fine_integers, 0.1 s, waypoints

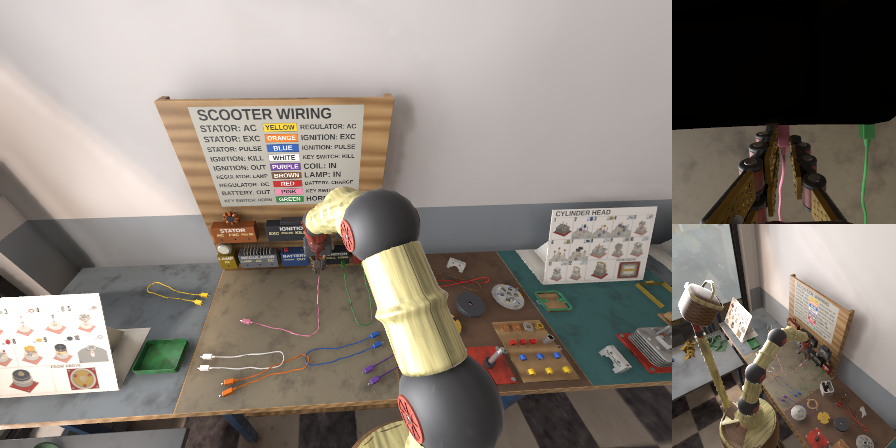R 705 54 95, 21 -4 -98, -19 -98 0, 11. Base. Camera 60 170 863, 73 -21 -65, -27 -96 0
70542,5373,9512,30859,-3023,3416,1129,0,0,0

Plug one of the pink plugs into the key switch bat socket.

72512,4919,9448,30755,-3007,3821,38,-19,-50,-2
